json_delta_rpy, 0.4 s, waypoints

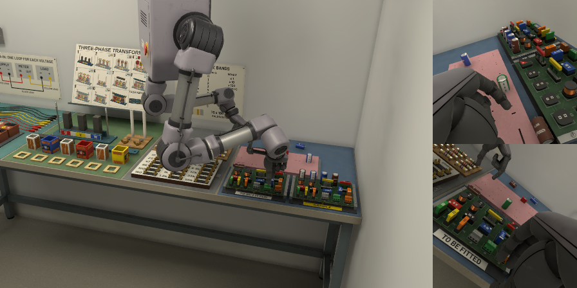R 310 -184 112, 1 3 -100, 50 87 3, 26, tips 14 26 125, 22 67 125, 5 67 125, -11 40 66, -27 38 60. L 337 171 70, -21 -30 -93, -88 47 5, 36, tips 15 -11 124, 24 -81 126, 5 -43 74, -11 -40 66, -27 -37 59. Base. Camera -284 -1360 844, 29 86 -42, 95 -30 3

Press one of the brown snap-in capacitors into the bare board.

{"right": {"position": {"x": 0.1, "y": 0.1, "z": 0.0}, "thumb": {"thumb_x": 0.1, "thumb_y": -0.2, "thumb_z": -0.8}, "index": {"index_x": 0.4, "index_y": 0.2, "index_z": 0.0}, "middle": {"middle_x": 0.0, "middle_y": 0.6, "middle_z": -0.8}, "ring": {"ring_x": -0.2, "ring_y": 0.1, "ring_z": 0.0}, "little": {"little_x": 0.0, "little_y": 0.0, "little_z": 0.1}}, "left": {"position": {"x": -14.5, "y": -18.1, "z": -36.9}, "rotation": {"roll": -7.2, "pitch": 5.6, "yaw": 3.0}, "grip": 0.39, "thumb": {"thumb_x": 0.1, "thumb_y": 0.6, "thumb_z": 0.0}, "index": {"index_x": 0.2, "index_y": -0.4, "index_z": 0.0}, "middle": {"middle_x": 0.0, "middle_y": 0.0, "middle_z": 0.1}, "ring": {"ring_x": 0.0, "ring_y": 0.0, "ring_z": 0.1}, "little": {"little_x": -0.4, "little_y": 0.0, "little_z": -0.6}}}
